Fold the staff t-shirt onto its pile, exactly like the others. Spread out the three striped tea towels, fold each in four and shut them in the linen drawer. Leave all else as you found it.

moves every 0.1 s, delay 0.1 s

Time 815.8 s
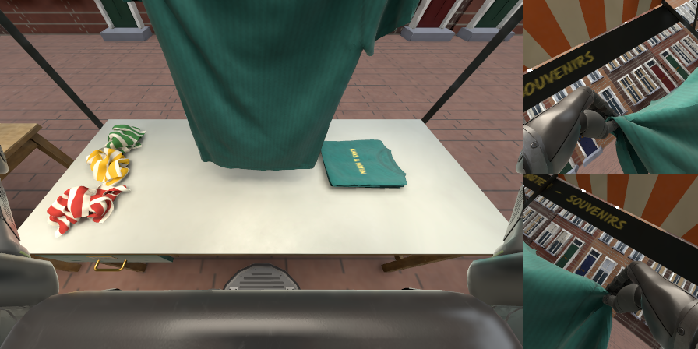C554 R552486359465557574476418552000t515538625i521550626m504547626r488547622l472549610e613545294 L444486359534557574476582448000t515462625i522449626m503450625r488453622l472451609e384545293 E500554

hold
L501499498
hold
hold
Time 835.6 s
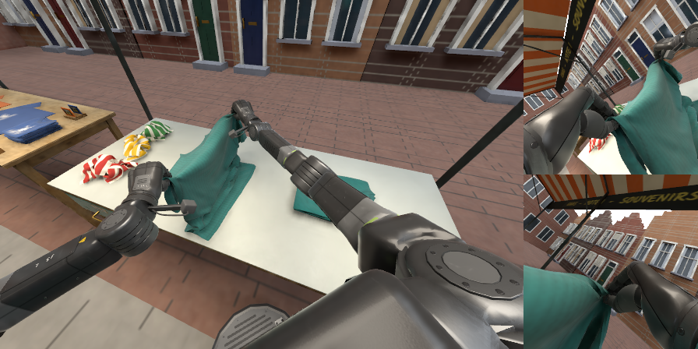C545 R466594444457553573474415546000t515538625i521550626m504547626r488547622l472549610e534586332 L428594339482574564520567428000t514462625i522449626m503450625r488453622l472451609e379587243 E475545

hold
hold
hold
hold
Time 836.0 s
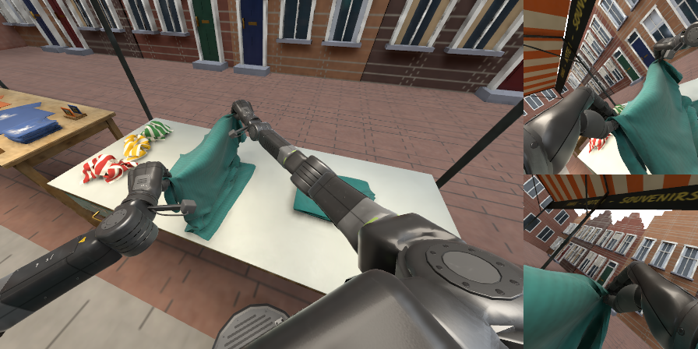C545 R466594444457553573474415546000t515538625i521550626m504547626r488547622l472549610e534586332 L428594339482575564520567428000t514462625i522449626m503450625r488453622l472451609e379587243 E475545

hold
hold
hold
hold
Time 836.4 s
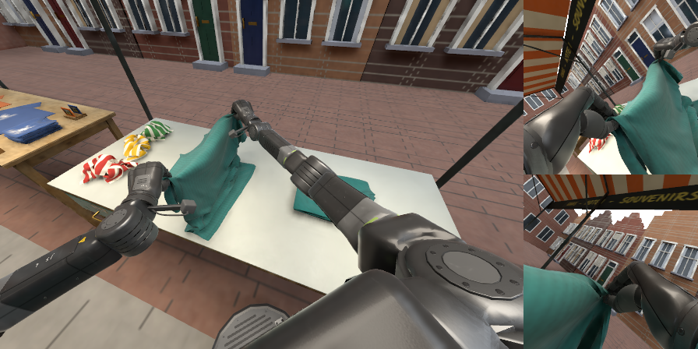C545 R466594444457553573474415546000t515538625i521550626m504547626r488547622l472549610e534586332 L428594339482575564520567428000t514462625i522449626m503450625r488453622l472451609e379587243 E475545

hold
hold
hold
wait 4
B501501500
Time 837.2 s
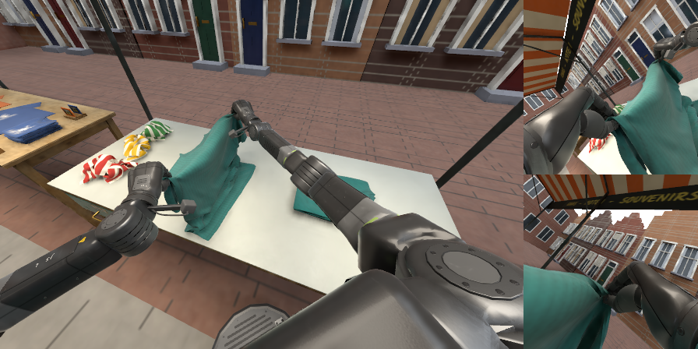C545 R466594444457553573474415546000t515538625i521550626m504547626r488547622l472549610e534586332 L428594339482575564520567428000t514462625i522449626m503450625r488453622l472451609e379587243 E475545

B506506500
B515515500
B525525500
B533533500
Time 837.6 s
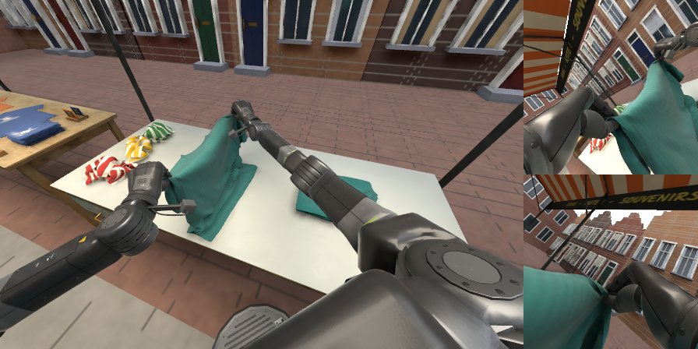C545 R465593445457552574474415545000t515538625i521550626m504547626r488547622l472549610e533585332 L427593340482574564519567428000t514462625i522449626m503450625r488453622l472451609e378587243 E475545

B539539500
B541541500
B540540500
R504498498500500500500 B535535500
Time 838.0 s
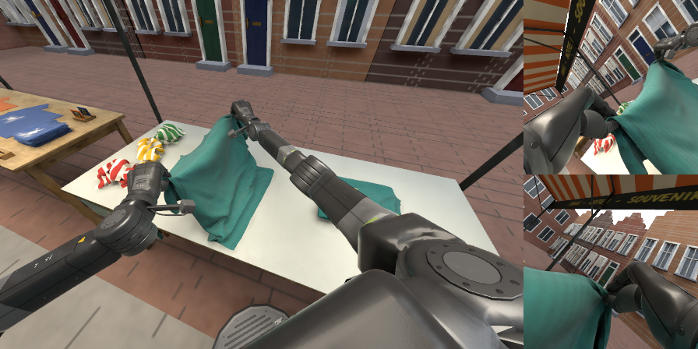C545 R466594444457553573473415546000t515538625i521550626m504547626r488547622l472549610e537585330 L428594339482575564520566428000t514462625i522449626m503450625r488453622l472451609e382586241 E475545

B529529500
R505497496 B519519500
B509509500
hold
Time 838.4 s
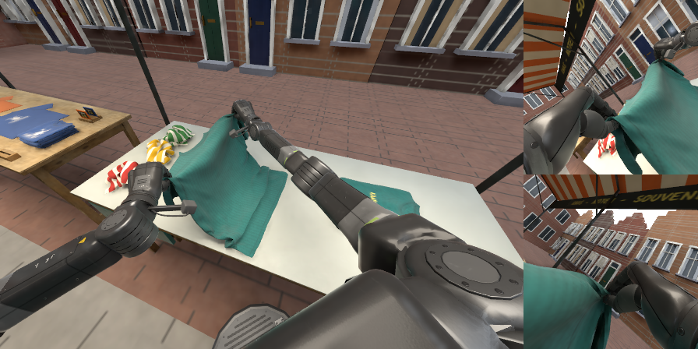C545 R467594444458553573473415546000t515538625i521550626m504547626r488547622l472549610e537586331 L429594338482575564520567428000t514462625i522449626m503450625r488453622l472451609e381587242 E475545

hold
hold
hold
hold
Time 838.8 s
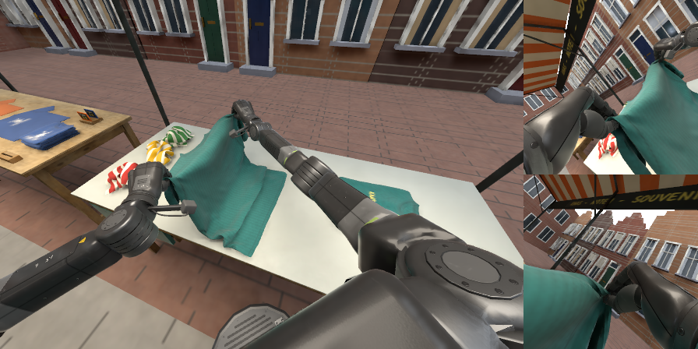C545 R466594444457553573474415546000t515538625i521550626m504547626r488547622l472549610e533586332 L428593339482574564520567428000t514462625i522449626m503450625r488453622l472451609e378587243 E475545

hold
hold
hold
hold
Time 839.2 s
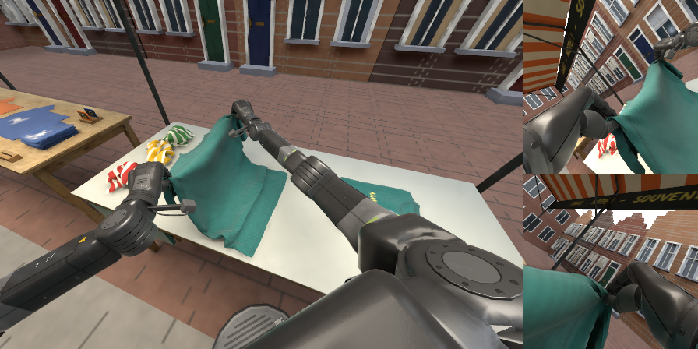C545 R466594444457553573473415546000t515538625i521550626m504547626r488547622l472549610e534586332 L428594339482575564520567428000t514462625i522449626m503450625r488453622l472451609e379587243 E475545

hold
hold
R500501498 L500502499e504512498
R500507498e498509500 L501507499e509530496
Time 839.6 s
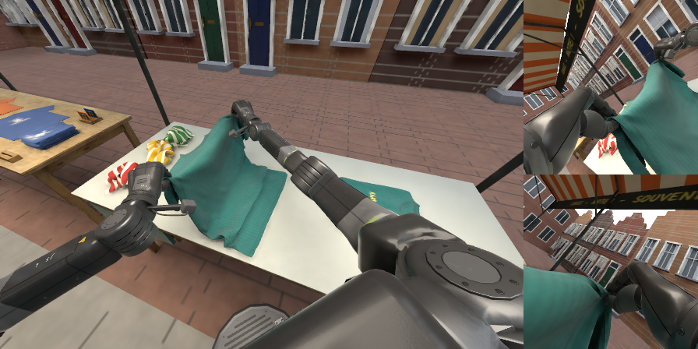C545 R466594444457553573473415546000t515538625i521550626m504547626r488547622l472549610e534586332 L428594339482575564520567428000t514462625i522449626m503450625r488453622l472451609e379588242 E475545

R500515498e498518499 L501514499e513544495
R500521498e498524500 L500521499e515551494
R501526499e498526500 L500526499e516553493
R501527499e498526500 L500527499500500500500e516550494
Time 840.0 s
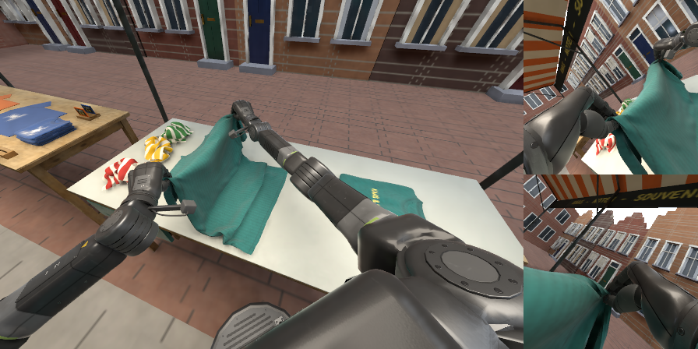C545 R466595443457553573473415546000t515538625i521550626m504547626r488547622l472549610e534586331 L428595339482575564520566428000t514462625i522449626m503450625r488453622l472451609e384596240 E475545

R500524499e499526500 L500524499e513543496
R500520499500500500500e499527501 L500520499e511537499
R500520499e500528500 L501520499e510536500
R500520499e500529500 L501520499e510536500
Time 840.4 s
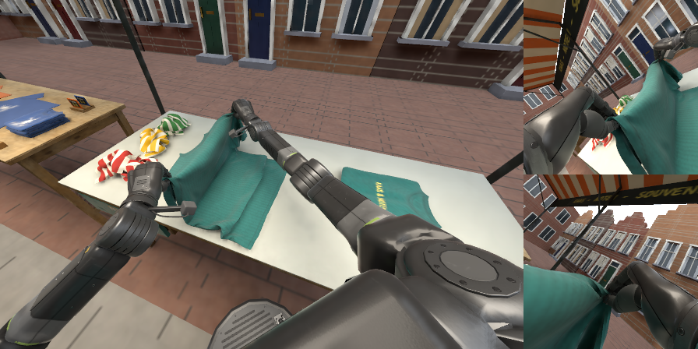C546 R467596442457553573473415546000t515538625i521550626m504547626r488547622l472549610e534588329 L429595337482575564520566428000t514462625i522449626m503450625r488453622l472451609e390605236 E475545

R500521499e500530500 L500521499e512537500
R500521498e500531500 L500522499e513538500
R500520498e500531500 L500520499e513537500
R500517499e499530500 L501518499e514536501
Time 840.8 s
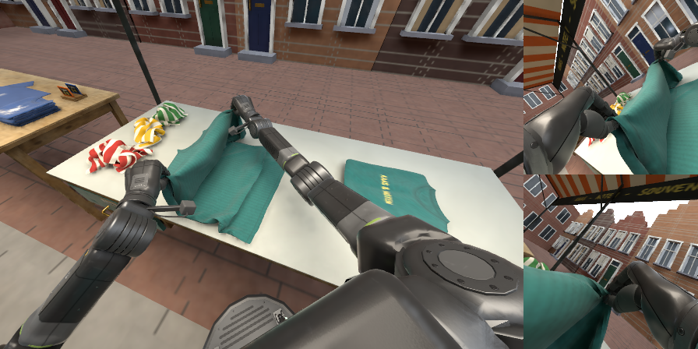C548 R469596438457553573473415546000t515538625i521550626m504547626r488547622l472549610e536593326 L431595334482575564520566428000t514462625i522449626m503450625r488453622l472451609e398613233 E475545

R501518499e500531501 L501518499e516538502
R501513498e500531501 L500514499e517537505
R501507498e500525501 L500509498e519533505
R500499499 L500501498e516520503
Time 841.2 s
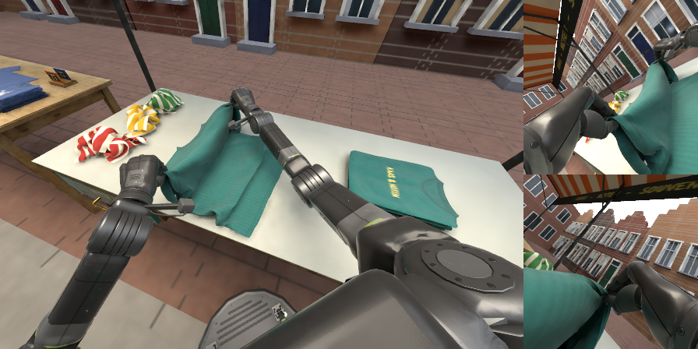C549 R471593435458553573473416546000t515538625i521550626m504547626r488547622l472549610e537594322 L432592330483575564520566428000t514462625i522449626m503450625r488453622l472451609e404616230 E475545

hold
hold
R500500498
hold
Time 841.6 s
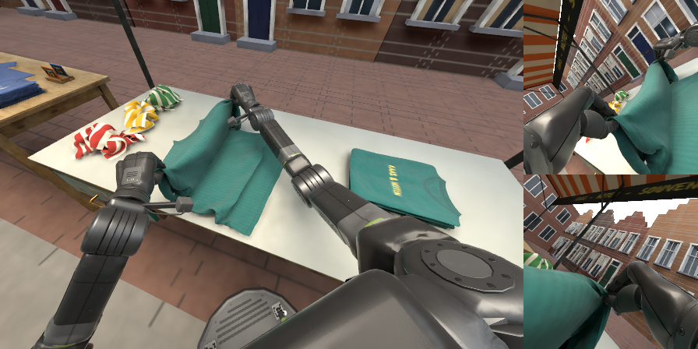C549 R471591435457553573473415546000t515538625i521550626m504547626r488547622l472549610e538596322 L433591330482575564520566428000t514462625i522449626m503450625r488453622l472451609e409620231 E475545

hold
B501501500
B507508500
B517518500
L496501500 B527529500
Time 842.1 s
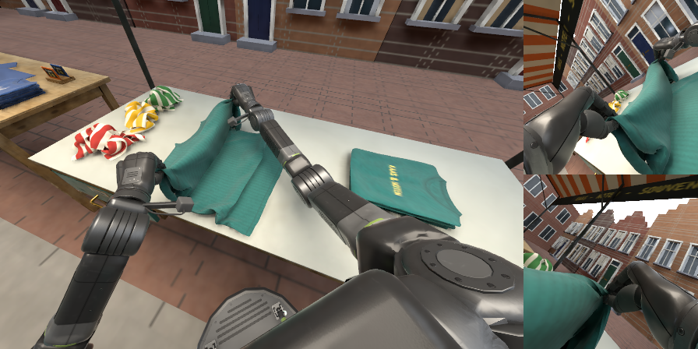C549 R470591435457553573474415546000t515538625i521550626m504547626r488547622l472549610e536596322 L432591330482575564519567428000t514462625i522449626m503450625r488453622l472451609e407620231 E475545

B535537501
B539541501
B539540500
B535537500
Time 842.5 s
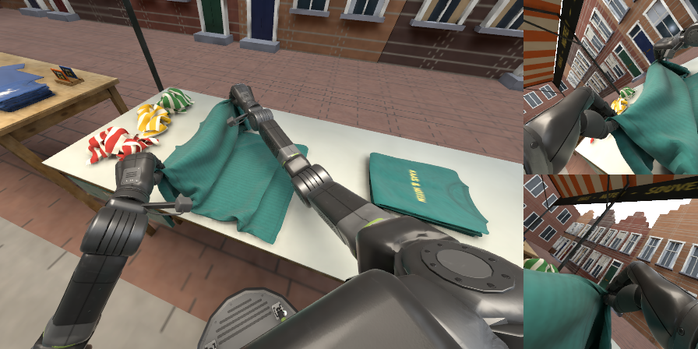C549 R470591434457553573473415546000t515538625i521550626m504547626r488547622l472549610e537596322 L432591330482575564520566428000t514462625i522449626m503450625r488453622l472451609e409620230 E475545

B529531500
B520522500
B510510500
hold
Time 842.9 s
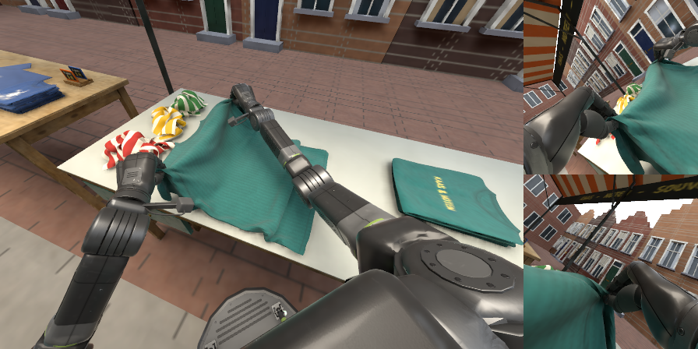C550 R471591434458554573473416546000t515538625i521550626m504547626r488547622l472549610e539596321 L434591329483575564520566428000t514462625i522449626m503450625r488453622l472451609e411620230 E475545

hold
hold
hold
hold
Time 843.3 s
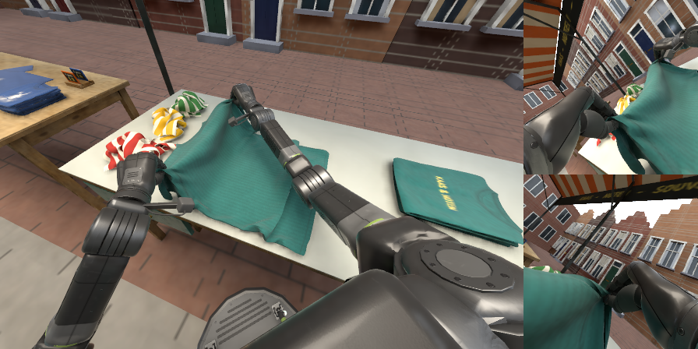C549 R471591434457553573473415546000t515538625i521550626m504547626r488547622l472549610e537596322 L433591329482575564520566428000t514462625i522449626m503450625r488453622l472451609e408620231 E475545

hold
hold
hold
hold
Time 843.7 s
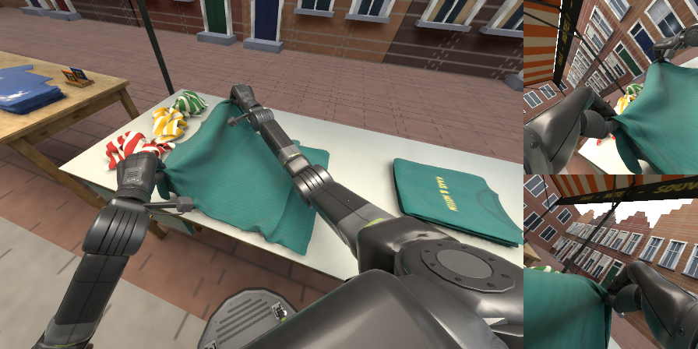C549 R471591434457553573473415546000t515538625i521550626m504547626r488547622l472549610e538596322 L433591330482575564520566428000t514462625i522449626m503450625r488453622l472451609e409620231 E475545

hold
hold
hold
hold
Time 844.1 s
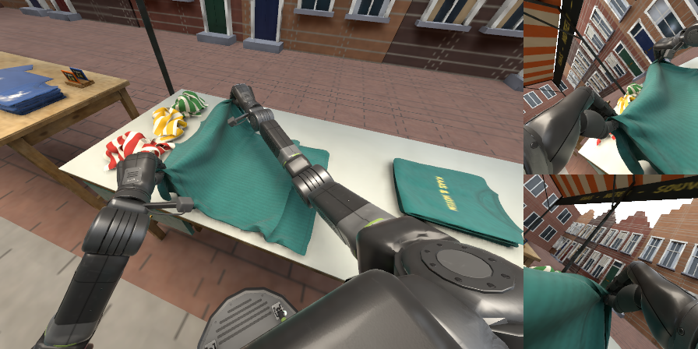C549 R471591434458553573473415546000t515538625i521550626m504547626r488547622l472549610e538596322 L433591330482575564520566428000t514462625i522449626m503450625r488453622l472451609e409620231 E475545

hold
hold
hold
hold
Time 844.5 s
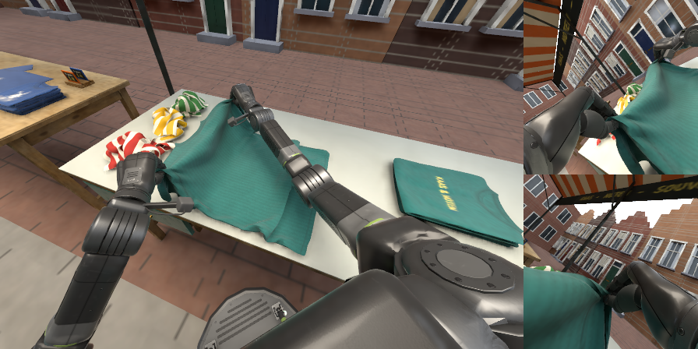C549 R471591434458553573473415546000t515538625i521550626m504547626r488547622l472549610e538596322 L433591330482575564520566428000t514462625i522449626m503450625r488453622l472451609e409620231 E475545

hold
hold
hold
hold
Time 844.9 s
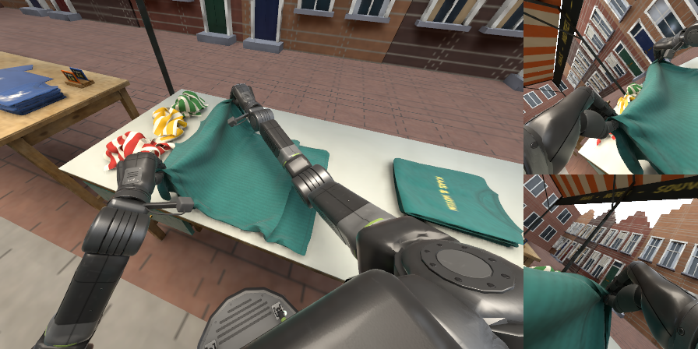C549 R471591434458553573473415546000t515538625i521550626m504547626r488547622l472549610e538596322 L433591330482575564520566428000t514462625i522449626m503450625r488453622l472451609e409620231 E475545

hold
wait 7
R495502500498500499500 L495502500499500500500
R490507502496501498500 L490507502497500499500
R485512503495501497500 L486513503495500498500
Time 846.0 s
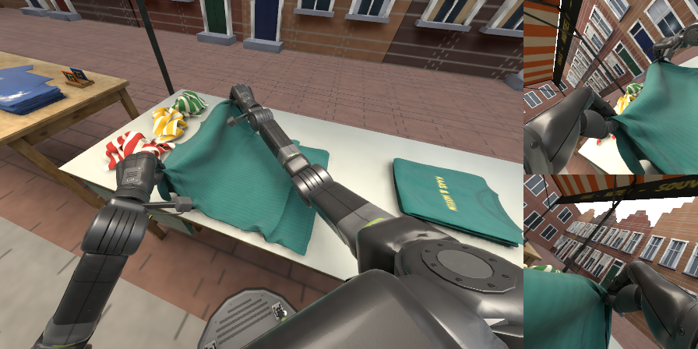C549 R469593435459556572472417548000t515538625i521550626m504547626r488547622l472549610e535594322 L431593330483576562520565427000t514462625i522449626m503450625r488453622l472451609e408620230 E475545

R484515503494501496500 L484516503494500498500
R484516502493501496500 L484517502494500499500
R486517501493501496500 L486517501495500499500
R489518500493502496500 L489519500494500498500
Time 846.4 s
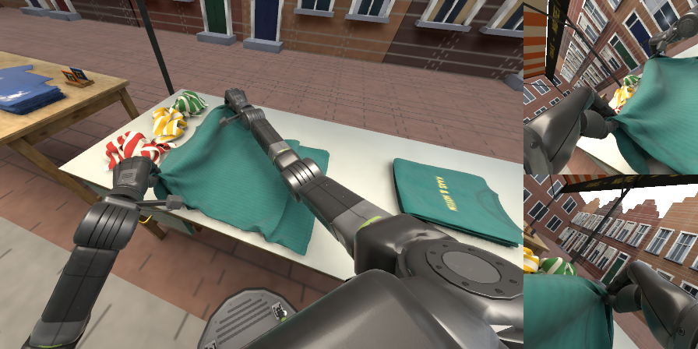C549 R463600436462564567469423556000t515538625i521550626m504547626r488547622l472549610e529591323 L425599331484581557521559422000t514462625i522449626m503450625r488453622l472451609e405619228 E475545

R493517499493502496500 L493519499494500498500
R495518496493501496500 L496519497494500498500
R498518496494501496500 L498519496494500498500
R498519495494502497500 L499520496493500499500
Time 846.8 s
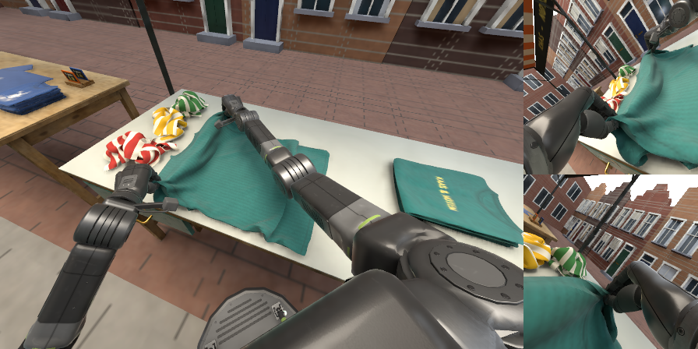C549 R460609435468573561466431564000t515538625i521550626m504547626r488547622l472549610e522586323 L422609330487586549523550417000t514462625i522449626m503450625r488453622l472451609e404619225 E475545

R498519495494502497500 L499521496493500499500e497499496
R498520494494501497500 L498521495493500498500
R499519494495501497500 L498520495493500498500
R499516494496501498500 L499518495494500498500
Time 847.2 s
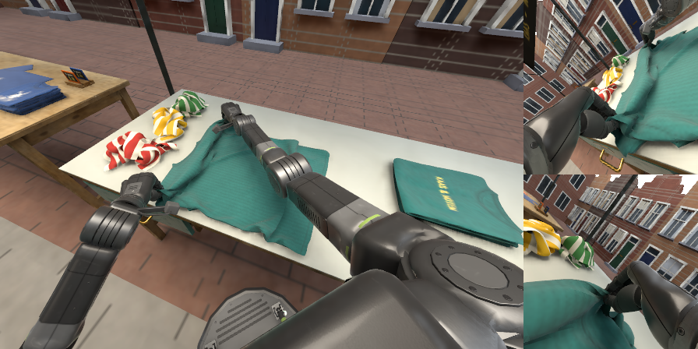C549 R459618433472579555464438570000t515538625i521550626m504547626r488547622l472549610e519585322 L422618329489591540524541412000t514462625i522449626m503450625r488453622l472451609e403619223 E475545

R499511495497501498500 L499513496496500499500
R500505497498501499500 L500506497
hold
hold
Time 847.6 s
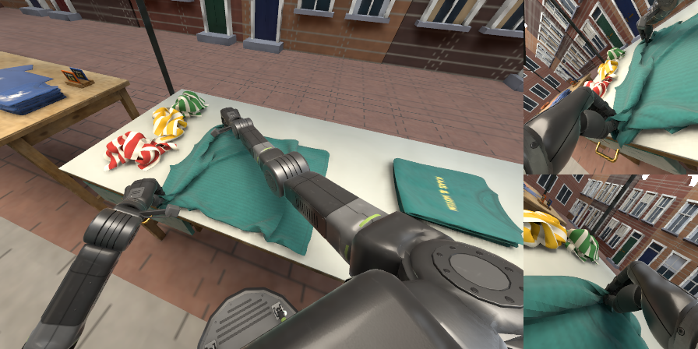C549 R459622432474581553464441572000t515539625i521550626m504547626r488547622l472549610e517584322 L421622327490593536525538411000t514462625i522449626m503450625r488453622l472451609e403619222 E475545

hold
L500499500
hold
R502498499
R502498500
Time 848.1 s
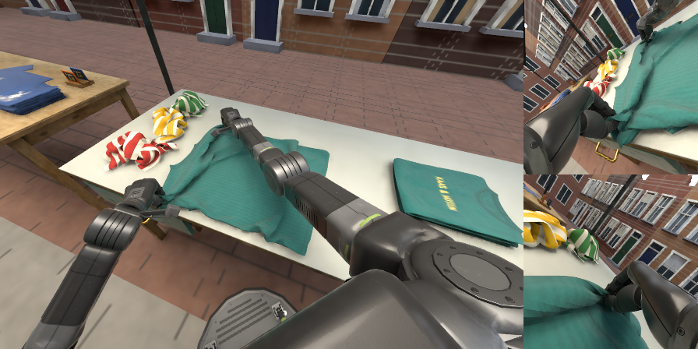C549 R459622432474581553464441573000t515539625i521550626m504547626r488547622l472549610e517584322 L421622328490593536525538411000t514462625i522449626m503450625r488453622l472451609e403619222 E475545

hold
hold
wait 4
Rt504530486i498483492m501493496r499502500l500502500 L501499499t504471486i497517492m501506497r499498500l500498500
Rt502513494i500497498m500506499r499507500l498509501 Lt502488495i499503498m501495500r499493500l498492501
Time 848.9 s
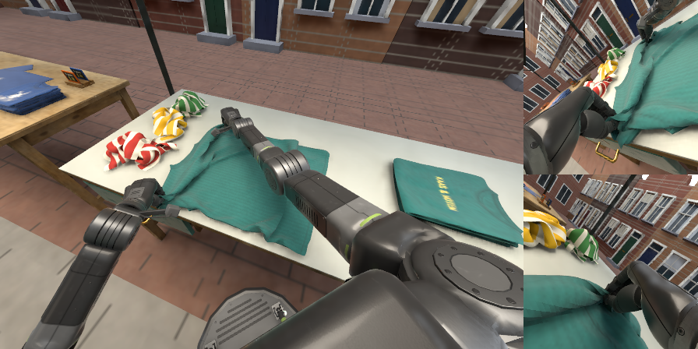C549 R459622433474581553464441573000t515539625i521550626m504547626r488547622l472549610e517583322 L421622328490593536525538411000t514462625i522449626m503450625r488453622l472451609e403619222 E475545

Rt500489499i500514500m500518500r499525502l498520501 Lt501509499i499486500m501486500r498474502l498481501
Rt499479500i498522499m499527501r500524500l500522500 Lt500520500i500478499m501482500r500476500l501476500
Rt499476501i498520499m500520500r501517500l502517499 Lt501523501i499479499m500485500r501483500
Rt499487500i499514499r501507498 Lt500514500m500488500r501493499
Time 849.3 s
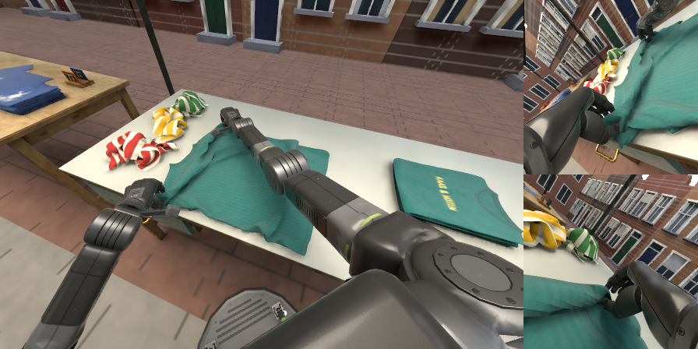C549 R459622433474581553464441573027t515526624i521567625m504569626r487570623l471570610e517583323 L421622328490593536525538411025t515473624i522433626m504434625r486430622l471429610e403619222 E475545

Ri500505500l501505499 Lt500504500i499496500l501496499
Rt500501500i501501500
Rr500501500 Li500501500
Lm500500501
hold
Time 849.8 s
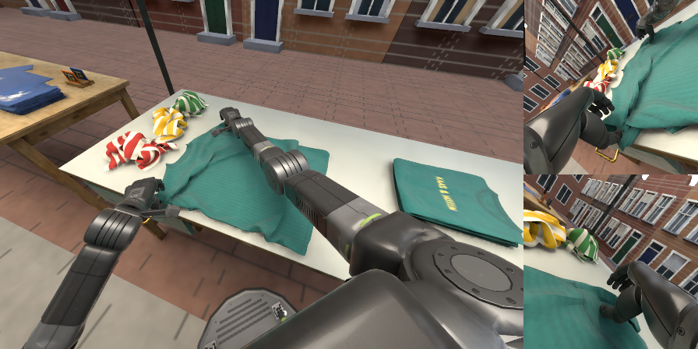C549 R459622433474581553464441573040t515519624i521575625m504574625r487575621l473577609e517583323 L421622328490593536525538411041t515481624i521425625m504426625r487425622l473423609e403619222 E475545

hold
R501486495 L500486499
R503474492 L500473498499500500500
R506463488 L500462498498500500500
R508460486 L500458497498500499500
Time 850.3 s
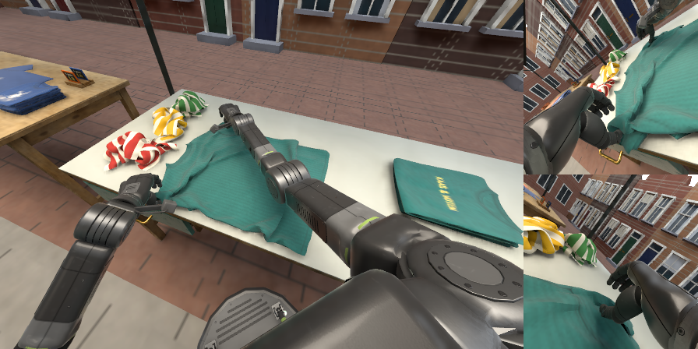C549 R460613430474581553464441573040t515520624i521575625m504574625r487575621l473577609e520591319 L421613327490593535525536410041t515481624i521425625m504426626r487425622l473423609e402617226 E475545

R510464483499499500500 L500462497498500499500
R512472482498498499500e514513497 L499471497498501500500
R514477481497498498500e523510502 L499479497498502500500
R516480480496497498500e530506507 L498481497498502500500
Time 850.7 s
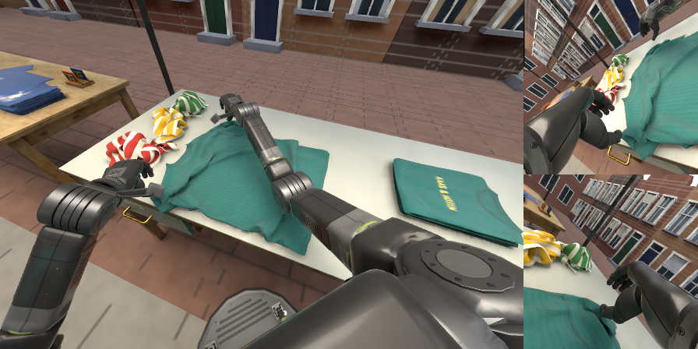C549 R465601423475582551462443573040t515520624i521575625m504574625r487575621l473577609e526598317 L421601326491594533524534409041t515481624i521425625m504426626r487425622l473423609e399612234 E475545

R519483478495497497500e535504508 L497483497498501499500
R522484476495497497500e534503506 L496484498498501499500
R525485474495497497500 L496485498498502500500
R528486473494496498500 L495486498499502500500
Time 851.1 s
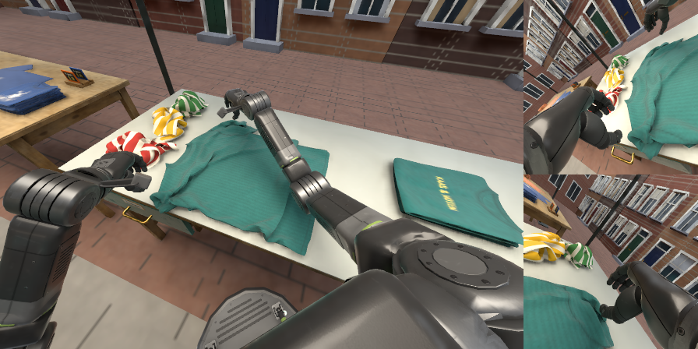C549 R473595413476587544457450575040t515520624i521575625m504574625r487575621l473577609e539600319 L419594325493595530522531407041t515481624i521425625m504426626r487425622l473423609e397608238 E475545

R531487472494496498500 L494488497498502500500
R534489470495497497500 L493489498
R537490468495497497500 L493490499498501499500
R540491467495497497500 L492492498498502499500
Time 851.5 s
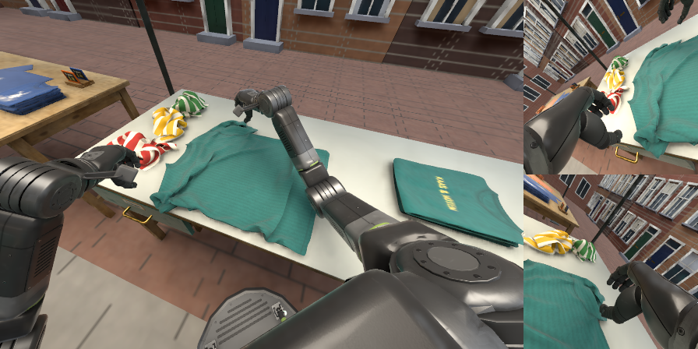C549 R485591402478590538452456576040t515520624i521575625m504574625r487575621l473577609e548603318 L417591325494596528520529406041t515481624i521425625m504426626r487425622l473423609e395606239 E475545

R542493466495496497500 L492494498
R542495465494496497500 L491496499499501500500
R537496470495497498500 L493497499499501500500
R528497478497498499500 L495498499499501500500
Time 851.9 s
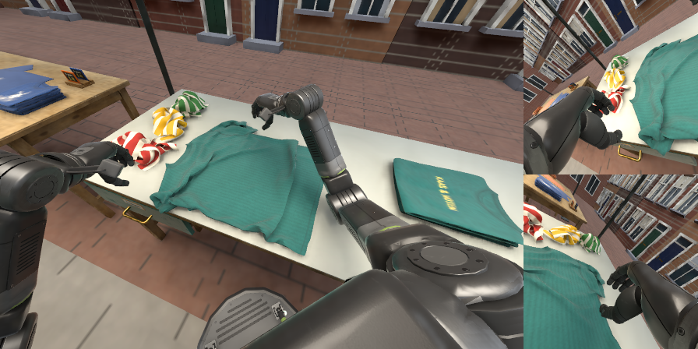C549 R504589386480593530446464576040t515520624i521575625m504574625r487575621l473577609e566606313 L413589325495596526518526405041t515481624i521425625m504426626r487425622l473423609e393603239 E475545

R516498488498499499500
L498499499
hold
hold
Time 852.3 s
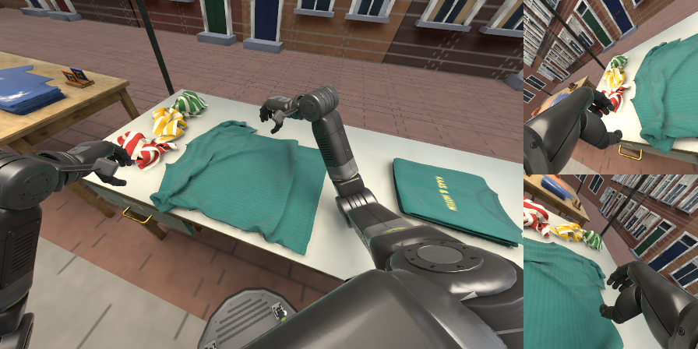C549 R508588383480594528445466576040t515520624i521575625m504574625r487575621l473577609e569606312 L412589325495597526518526405041t515481624i521425625m504426626r487425622l473423609e392603239 E475545

R500499499
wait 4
R499497499 L500496499e498495499
R500491499e503490500 L501490499e498490499
R500483499e506481499 L500483498e501483498
